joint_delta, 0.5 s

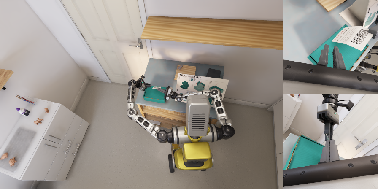R joints 91 3 -111 87 -37 -32 -99, 511 222 182, 52 85 0, 51 -32 80, 0. L joints 93 53 -91 56 -46 75 -73, 582 310 152, 23 -67 -71, -95 -33 0, 13. Torso joints 332. Base. Camera -245 181 1506, 47 13 -87, -3 -99 -17

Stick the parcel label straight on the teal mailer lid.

R481492500498502478486501 L498499500502500497501500 B500500500
